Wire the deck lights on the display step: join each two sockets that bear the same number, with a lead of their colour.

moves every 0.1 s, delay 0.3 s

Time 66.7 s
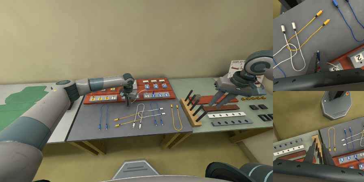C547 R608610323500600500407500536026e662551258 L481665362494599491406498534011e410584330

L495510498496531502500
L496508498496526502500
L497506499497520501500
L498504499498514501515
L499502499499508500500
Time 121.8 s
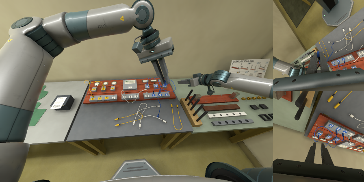C547 R586621388469567568408498461020e657554276 L533569330546588484421548539010e419525333

hold
hold
L499499498500500500500
hold
hold
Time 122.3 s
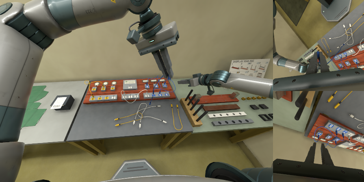C547 R586621388470567568408498461020e657554276 L533560327549587489425548545010e417518330

hold
hold
hold
hold
hold
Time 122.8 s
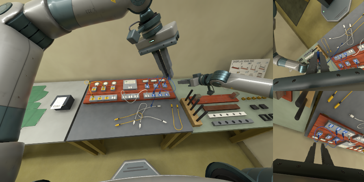C547 R586621388470567568408498461020e657554276 L533560327549587489425548545010e417518330

hold
hold
hold
hold
hold
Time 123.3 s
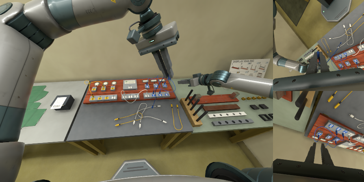C547 R586621388470567568408498461020e657554276 L533560327549587489425548545010e417518330

hold
hold
hold
hold
hold
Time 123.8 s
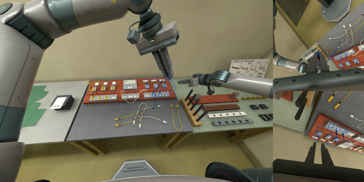C547 R586621388470567568408498461020e657554276 L533560327549587489425548545010e417518330

hold
hold
hold
hold
hold
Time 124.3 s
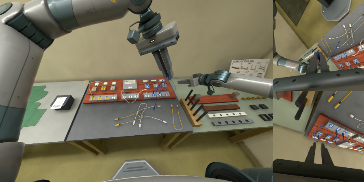C547 R586621388470567568408498461020e657554276 L533560327549587489425548545010e417518330

hold
hold
hold
hold
hold
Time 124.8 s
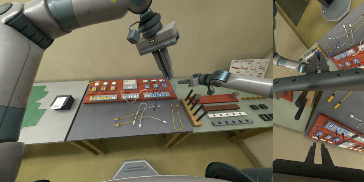C547 R586621388470567568408498461020e657554276 L533560327549587489425548545010e417518330

hold
hold
hold
hold
hold
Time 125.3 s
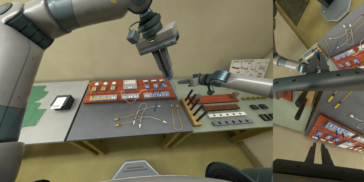C547 R586621388470567568408498461020e657554276 L533560327549587489425548545010e417518330

hold
hold
hold
hold
hold
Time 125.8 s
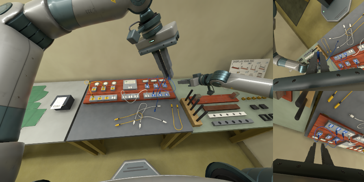C547 R586621388470567568408498461020e657554276 L533560327549587489425548545010e417518330

hold
hold
hold
hold
hold
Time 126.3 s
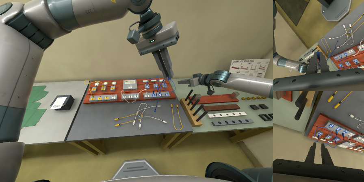C547 R586621388470567568408498461020e657554276 L533560327549587489425548545010e417518330

hold
hold
L489500494502500500500
L478501489503500499500
L462506482506501499500
L450515478508501499500
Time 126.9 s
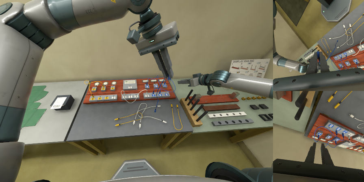C547 R586621388470567568408498461020e657554276 L533560327549587489425548545010e417518330

L451533482510502499500e449514487
L460551492511502499500
L482563507511502499500
L503567520511502499500
L519565530511502500500
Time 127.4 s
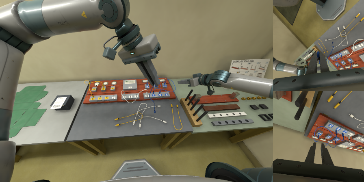C547 R586621388469567568408498461020e657554277 L517567321550586498426544551010e401520326

L528562537512501500500e527535518
L532556542513501500500
L535551546513501499500
L537546549513501499500
L539543553513501500500
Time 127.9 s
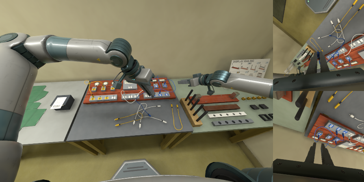C547 R586621388470567568408498461020e657554276 L520594331551586510428536559010e400535329

L540540555513501500500
L542537556513501500500
L542536556513501500500
L542536556514501501500
L541538555514500501500
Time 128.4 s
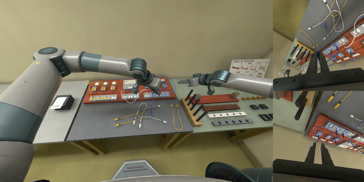C547 R586621388470567568408498461020e657554276 L537613352552583523430526566010e416548335

L540541554513500501500
L537543551513500501500
L534545547513500501500
L529543539511500501500
L523539531510500501500
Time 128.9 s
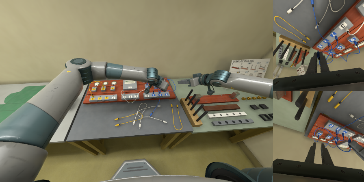C547 R586621388470567568408498461020e656554276 L555630375551578536431512571010e435560337

L515531522507500501500
L510522514506500501500
L505512508
hold
hold
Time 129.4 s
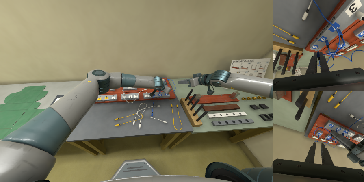C547 R586621388470567568408498461020e656554276 L566648389550573546431502573010e452573334

hold
hold
hold
hold
hold
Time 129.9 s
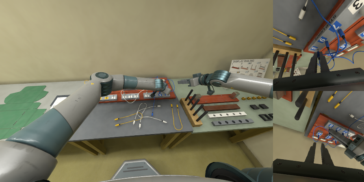C547 R586621388470567568408498461020e656554276 L567650390550573547431500573010e455576334

hold
L500499499
L500500499
L500503499
L499506499
L499509499
L498511499
L498513498
L498516498
hold
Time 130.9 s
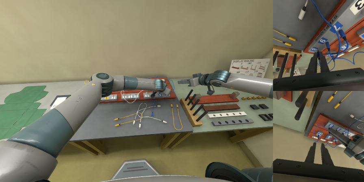C547 R586621388470567568408498461020e656554276 L567652391550573547431500573010e456577333

hold
L498506498
L499500498
L499498498
L499496498
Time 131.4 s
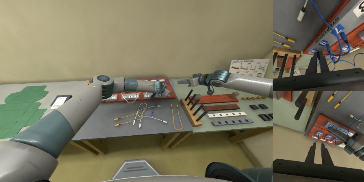C547 R586621388470567568408498461020e657554277 L567654391551571549431499573010e456580333

hold
hold
L499496498501500500515
hold
hold
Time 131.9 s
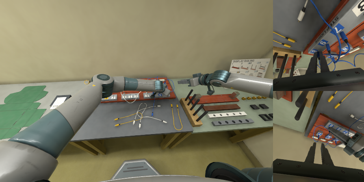C547 R586621388470567568408498461020e656554276 L567654391550573547431500572010e456578333

hold
L498498498
L493491493
R498499498499500500505 L486480486499499499500
R493502494495500501500 L475466477496497499500
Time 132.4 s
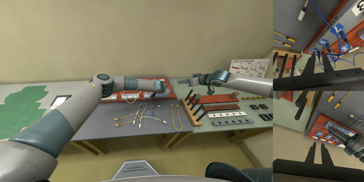C547 R586620388470567568408498461020e656554276 L567653391550572548431499573025e456578333

R487506488490501502500 L465457470492494499500
R478513480481502503500 L450460466489491500500
R470519472474503504500 L439469464486488500500
R463523466468504505500 L430478464485487500500
R460524463465505504500 L427482465485486500500
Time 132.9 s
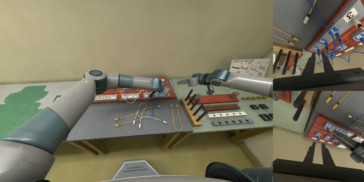C547 R584621386469569565408495461025e656553278 L560644385549574547429502570025e446572335

R458525462464506503500e472492549 L426485465485486500500e460490496
R458525462463506501500e467493552 L426485465485485501500e440484491
R459526463463506499500e462496554 L426485465485485501500e440483488
R459526464464507498500 L424486465485485501500e440482485
R459526465464507496500 L425486465486485501500e443482482
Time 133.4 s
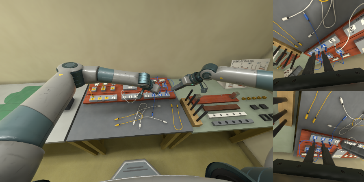C547 R572630375467587536407476472025e649551292 L536635372542581541418514556025e422564336

R459527465464507494500 L425487466486484502500
R460527466465507492500 L426487466486484502500
R460528466465507491500 L426487466486483503500
R461529468466506490500 L426487466487483503500
R463529470468506489500e433532541 L426487466488483504500
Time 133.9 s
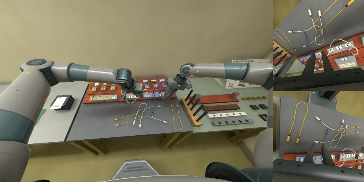C547 R553643359470594486405470499025e633552314 L503628358532589531408522531025e397557330

R468527474472505489500 L426487467488483504500
R473523478477503489500 L426487467488483504500e451483460
R480518483483502492500 L426487467488483505500
R486513488488501494500 L426488466489482505500
R493507493493501497500 L427488467489482506500
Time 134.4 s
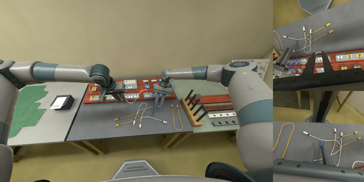C547 R538655347479581445403488519025e608563332 L472623345522595522402521504025e374551317

L427487467490482506500
L427488468490482506500e461493447
L429488469491483506500e466492447
L435489471492484506500
L444491475493486506500
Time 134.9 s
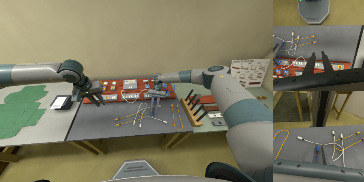C547 R532660342484571431402500522025e596570337 L442618332511599511404513477025e354546297

L457493480494489505500
L469495486496492504500
L483497491
hold
L498499498
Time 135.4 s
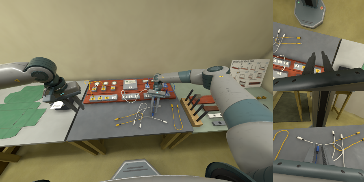C547 R532660343484571431403500522025e596571337 L416614322502600502411503455025e341544277

hold
hold
hold
hold
R502500499 L503499499
hold
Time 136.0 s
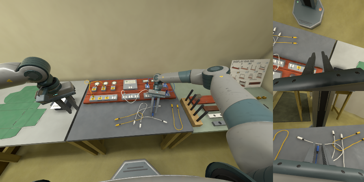C547 R532660343484571431402500522025e596571337 L411613320500600500412500452025e340544273

hold
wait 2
R500506499
R499512499
R499517499
R500518500
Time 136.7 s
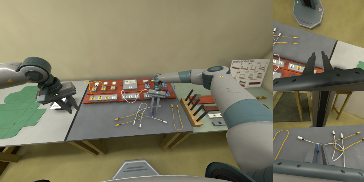C547 R533661343484571431402500522025e596571337 L411613320500600500412500452025e340544274

R500515500
R501512499
L501499499
hold
hold
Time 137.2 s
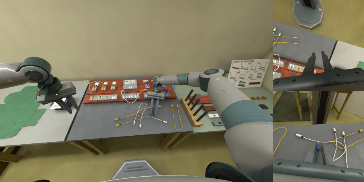C547 R532667343484571431403500522025e594575337 L411613320500600500412500452025e340544274

R501499499500499500474
hold
hold
hold
hold
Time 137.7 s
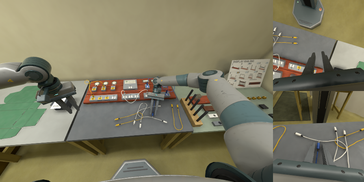C547 R532669343484571431402500522014e593576337 L411613320500600500412500452025e340544274

hold
R502491502501501499500
R504481506503501498500
R508465513509501493500e509463503
R512453519515501489500e512445503
R518445529521502485500e512433502 Le501498502
R523443537524503483500e510431499
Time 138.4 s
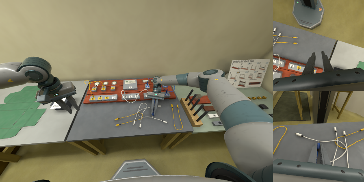C547 R533666344485571432402501522010e594574337 L411613320500600500412500452025e340544274

R528447545526504483500
R532452551527504483500
R533460556528505484500
R533466559529505485500
R530473562529505485500e493466497
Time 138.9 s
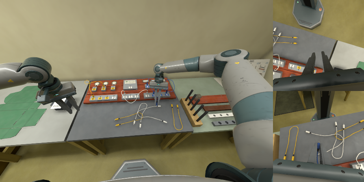C547 R540646356500589455405513527010e600549337 L411614320500600500412500452025e340544274

R525477565530505486500e487472500
R516484568530505487500e483486504
R507491569531504488500e478501509
R497501569532504489500e471511513
R488510566532504490500e463519516
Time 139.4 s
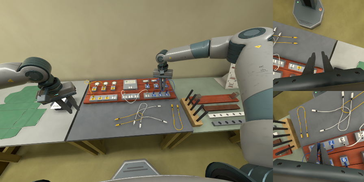C547 R552633378517598489411520540010e599532335 L411613320500600500412500452025e340544274

R483523559532504492500e465536517
R482534549531503493500e466546516
R486541534527502494500e472552513
R490542520523501496500e482552508
R495535508517500497500e490545504 Le501500502
